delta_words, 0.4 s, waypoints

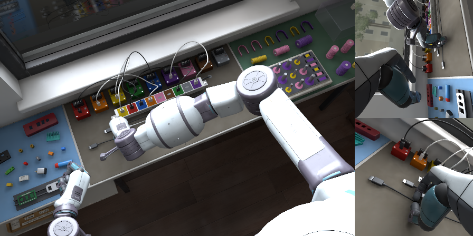R -228 1300 427, -5 100 -3, -34 1 94, 0, tips 24 45 133, 27 72 136, 9 54 93. L -369 1118 240, -59 66 47, -50 16 -85, 13, tips 21 -34 153, 23 -82 155, 9 -55 93. Base. Camera 1299, 0 93 37, 100 0 0

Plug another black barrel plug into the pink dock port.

R down 1 near 2 tipaway 0t500506500i501492500m499500500 L right 0t500500500i499500500m500500500 B500500500
